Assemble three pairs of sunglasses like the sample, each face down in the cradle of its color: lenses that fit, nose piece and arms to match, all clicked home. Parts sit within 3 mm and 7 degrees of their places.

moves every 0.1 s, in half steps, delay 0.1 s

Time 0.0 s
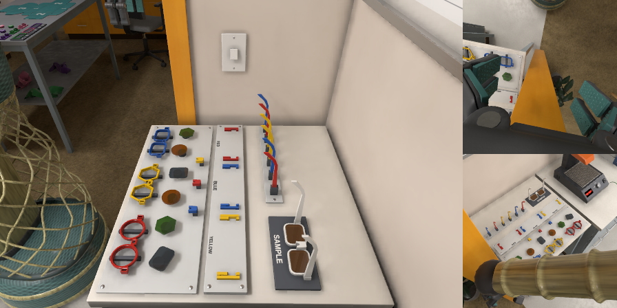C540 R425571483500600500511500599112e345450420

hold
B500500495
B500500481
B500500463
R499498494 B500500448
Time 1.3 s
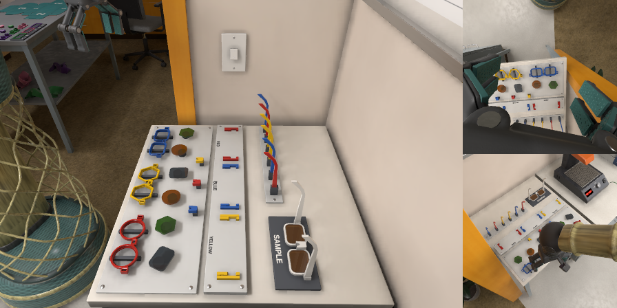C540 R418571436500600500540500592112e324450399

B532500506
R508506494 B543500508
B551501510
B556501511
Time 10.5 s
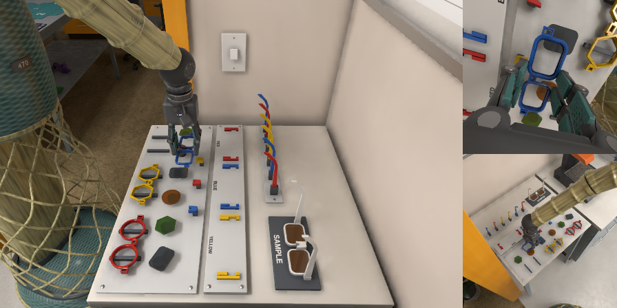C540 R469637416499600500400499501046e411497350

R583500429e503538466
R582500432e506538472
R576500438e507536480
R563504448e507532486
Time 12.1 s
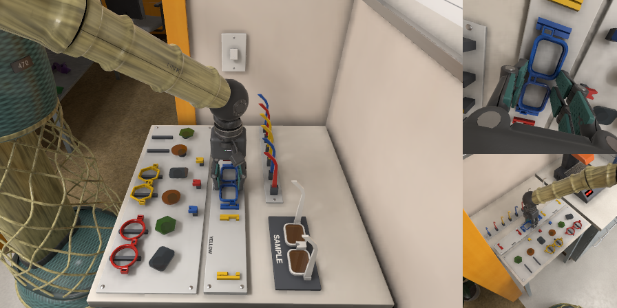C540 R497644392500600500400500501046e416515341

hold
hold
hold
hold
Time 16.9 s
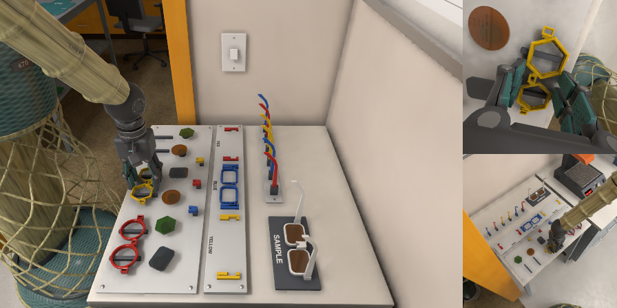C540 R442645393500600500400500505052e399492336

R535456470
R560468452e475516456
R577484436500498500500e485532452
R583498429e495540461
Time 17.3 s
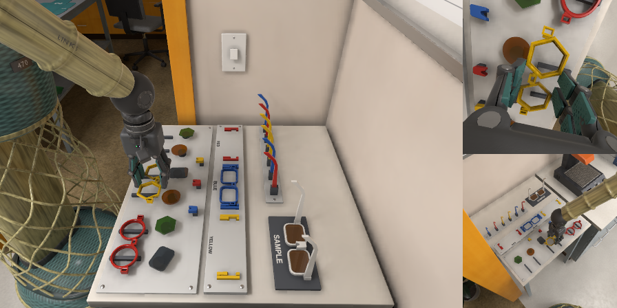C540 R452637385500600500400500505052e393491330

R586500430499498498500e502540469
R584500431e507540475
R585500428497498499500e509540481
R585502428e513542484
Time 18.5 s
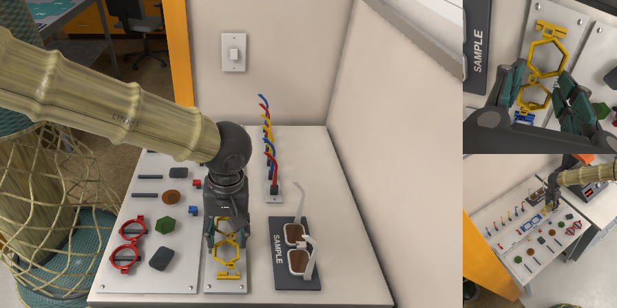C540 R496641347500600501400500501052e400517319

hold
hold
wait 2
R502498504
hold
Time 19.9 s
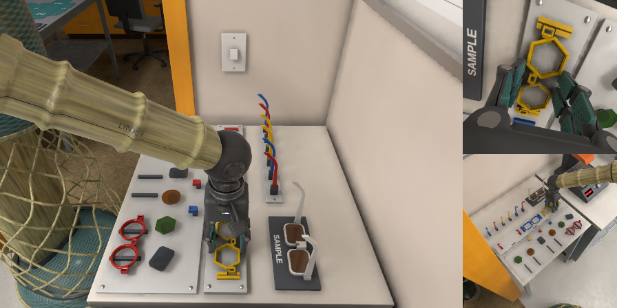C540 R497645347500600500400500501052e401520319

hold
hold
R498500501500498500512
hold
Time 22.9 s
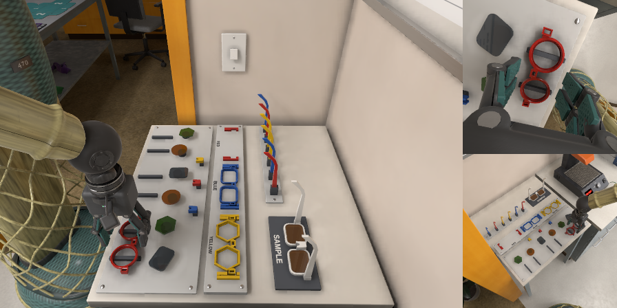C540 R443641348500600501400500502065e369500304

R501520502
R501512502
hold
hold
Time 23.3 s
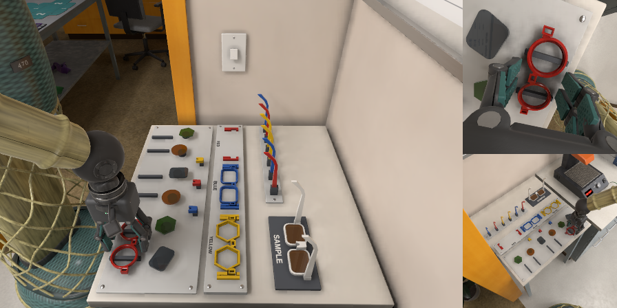C540 R443646348500600501400500502066e372502304

hold
R498498501498498501482
hold
R501500502500500500500
hold
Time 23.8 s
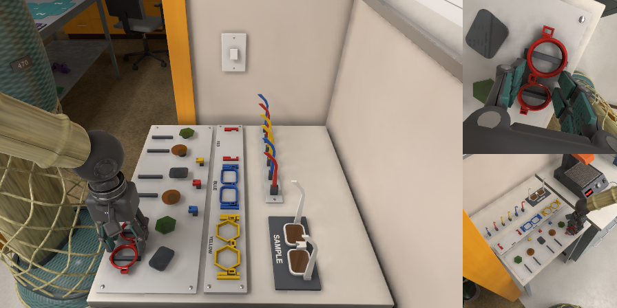C540 R443645348500600500400500501053e372501305

R500500500
R500500500500500500493
R500500500500500500504
hold
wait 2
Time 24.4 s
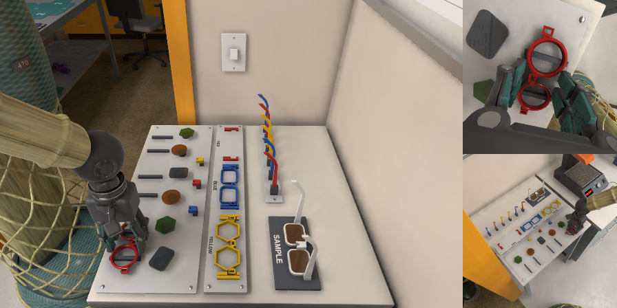C540 R443645348500600500400500501053e372501305

hold
R502480506e488494498
R508462514e487488501
R522458538e509480518
R540464566e539480538
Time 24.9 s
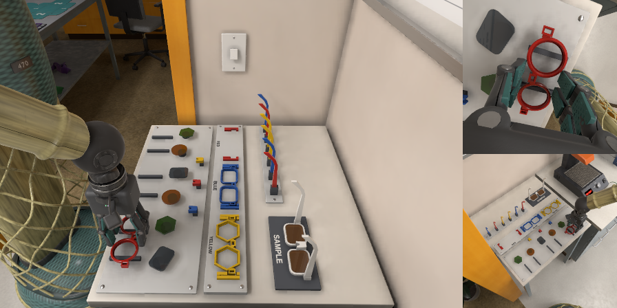C540 R444640350500600500400500501053e370500305

R552480585e562486552
R558494593e576498558
R556500594e576502559
R556502594e573506561
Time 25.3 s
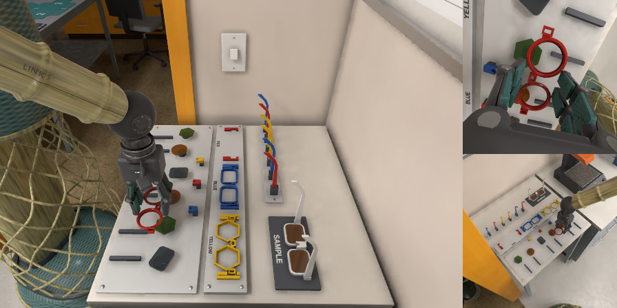C540 R455637368499600500400499501053e383497315

R556500594e568508561
R556500594e564510562
R558500593e562510566
R557500591e560514566
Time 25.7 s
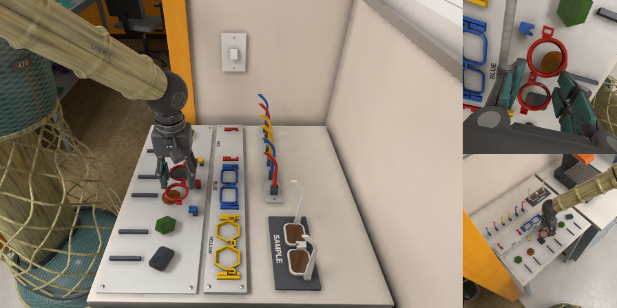C540 R468637388499600500400499501053e398499329

R555500592e557516565
R555500592e553518567
R556500594e552520567
R556500594e550522568
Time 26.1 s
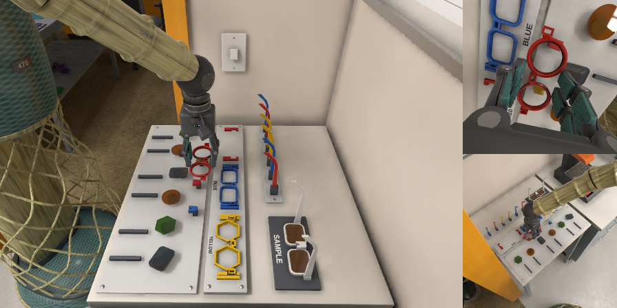C540 R480637408499600500400499501053e411502344

R558500593e547524572
R554502590e544528571
R549502583e537526565
R542504571e532524556
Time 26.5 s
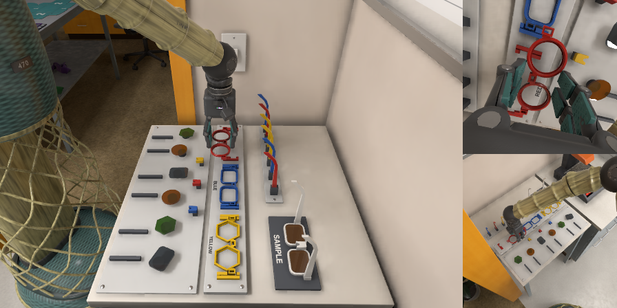C540 R492637428499600500400499501053e422508360

R529514544
R513520521
R504516505
hold
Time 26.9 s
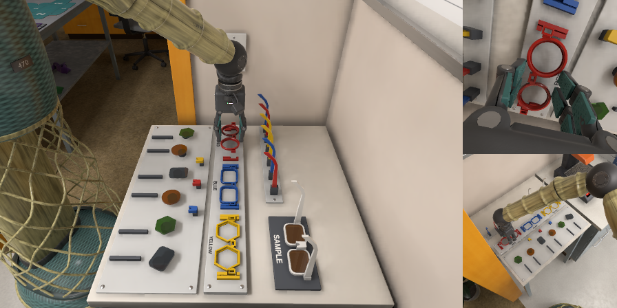C540 R498640437499600500400499501053e427513369

hold
hold
hold
hold
hold
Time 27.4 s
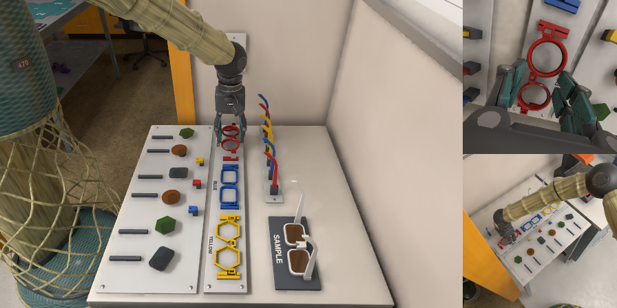C540 R498641437500600500400500501053e427513369

hold
R498510501500502500500
R498518501
R498520501
R500516500
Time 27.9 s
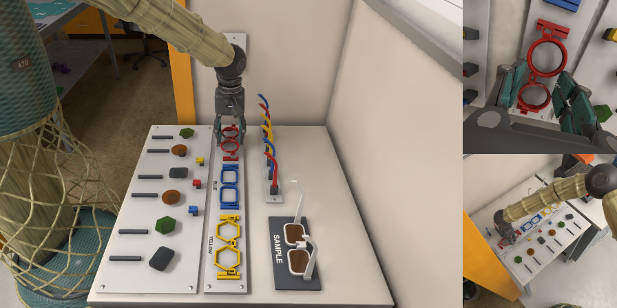C540 R498643437500600500400500502053e428514370

R500514500
R500512500
hold
hold
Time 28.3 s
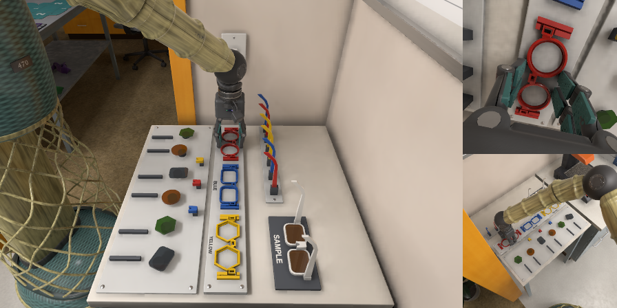C540 R498646437500600500400500502053e429516370

R500500500500500500513
hold
hold
hold
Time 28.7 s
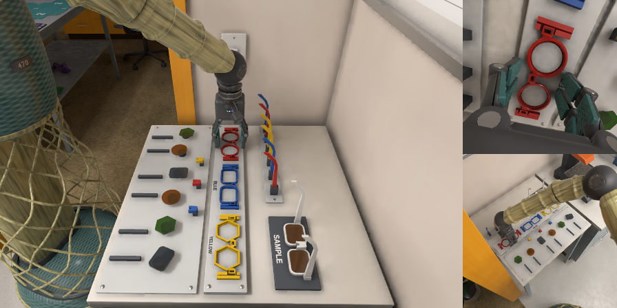C540 R498646437500600500400500502066e429516370

hold
R500500500
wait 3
R496482500
R488466498e486476486
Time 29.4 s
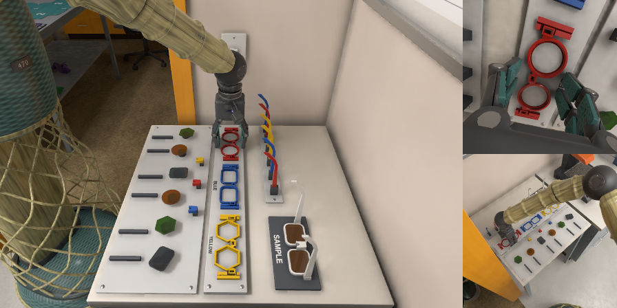C540 R497646437500600500400500502066e429516370

R466456490e476460478
R439458484500500500497e466446471
R420470479500500500497e463444468
R408486475500498500500e464450470
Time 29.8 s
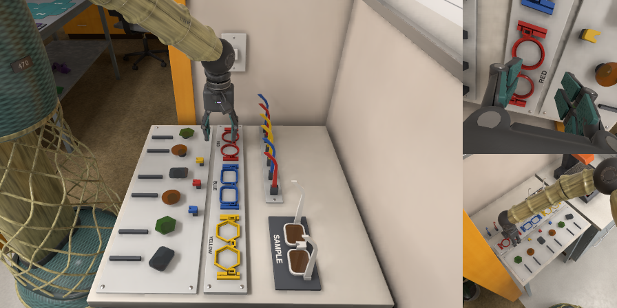C540 R488637434501600500400501502063e424508366

R405496474e464454471
R408496475e466456475
R417496478e470464480
R432500482
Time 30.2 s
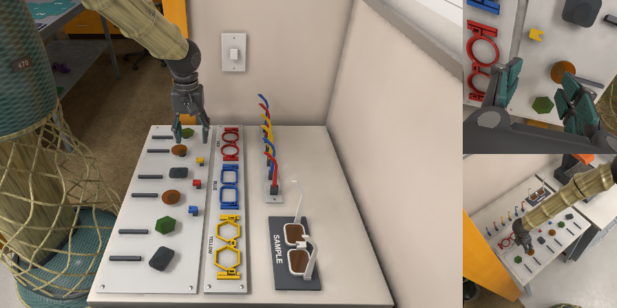C540 R468636429501600500400501501063e416497360

R457512490
R481522495
R495518498
hold
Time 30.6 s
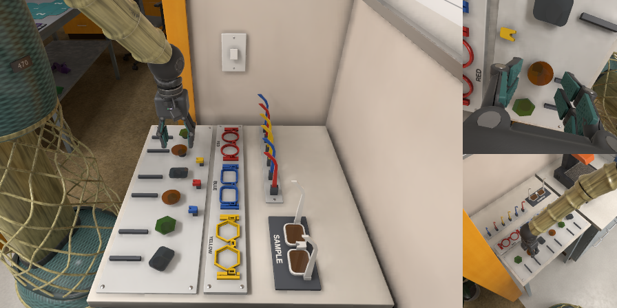C540 R460639427501600500400501501063e413493359

hold
hold
R499512503500500500495
R499524503
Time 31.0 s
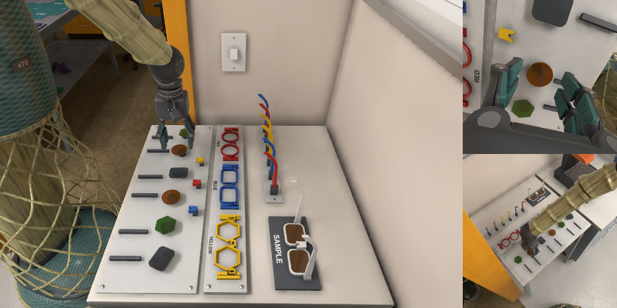C540 R460639426500600500400500501063e413494359

R500526500
R500520500
R498512501
hold
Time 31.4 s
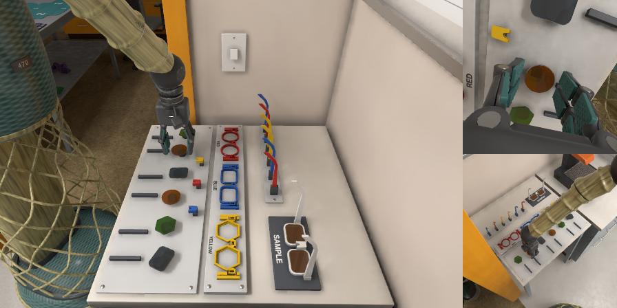C540 R460644427500600500400500501058e416496361

hold
hold
R500498500500500500483
hold
hold
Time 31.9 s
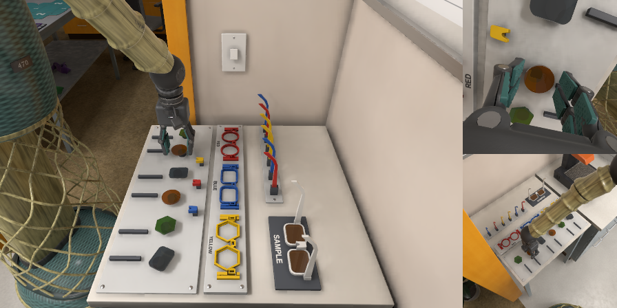C540 R460644427500600500400500501053e416496361

hold
hold
R500500500500500500495
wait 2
R503482503
R514466507e491494489
R538464519
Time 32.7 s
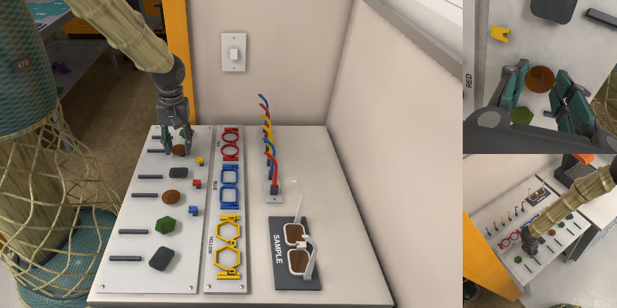C540 R460643427500600500400500501044e415495361

R565474532
R584486541
R591498547
R593502546e539548538
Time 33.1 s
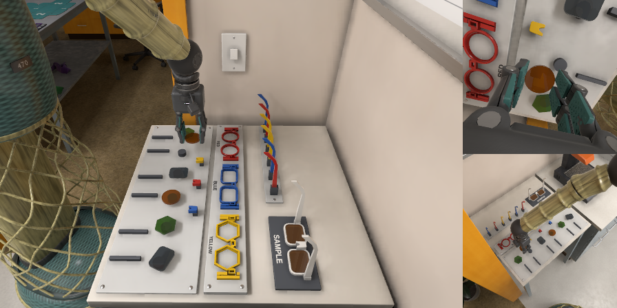C540 R473637433500600500400500501044e418499363

R590502545e537550539
R579502539e531542539
R566506534e525536535
R541514522e519530525
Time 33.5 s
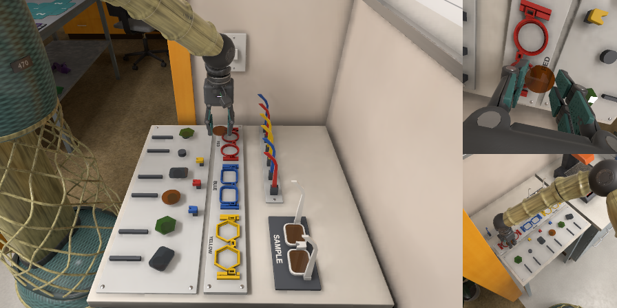C540 R492637442499600500400499501044e426509371

R519522509
R505516502
hold
hold
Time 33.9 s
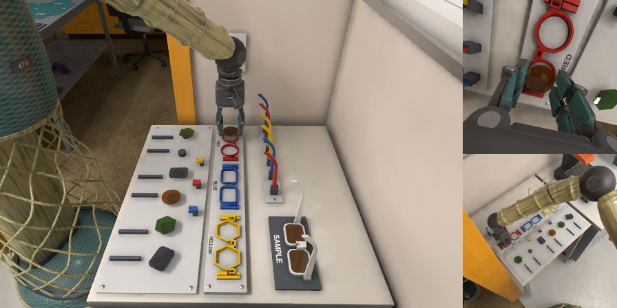C540 R498641445500600500400500501044e429514375

R499508498500502500500
R499516498
R499518498500502500500
R500514500
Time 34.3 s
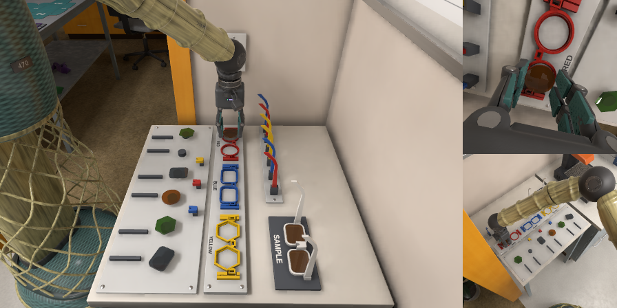C540 R498643445500600500400500502044e429515375

hold
hold
hold
R500500500500500500510
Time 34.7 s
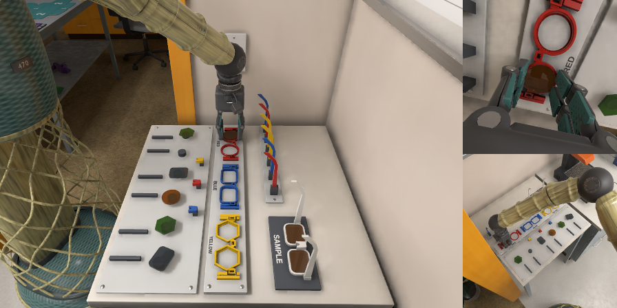C540 R498644445500600500400500503044e430516376

hold
hold
hold
hold
R498490501
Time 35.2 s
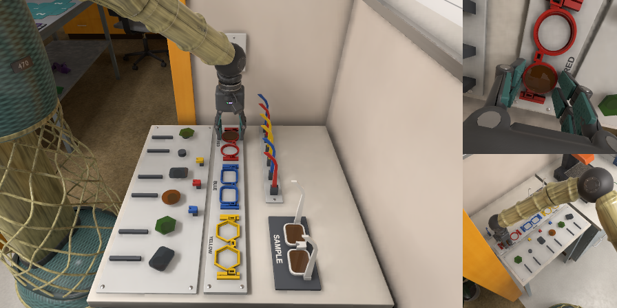C540 R498644445500600500400500503055e430516376

R498482501500500500480
R500486500
R500494500
hold
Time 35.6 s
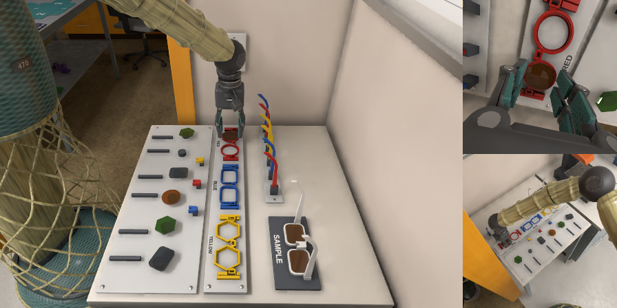C540 R498642445500600500400500503038e429514376

R500500500500500500481
hold
hold
hold
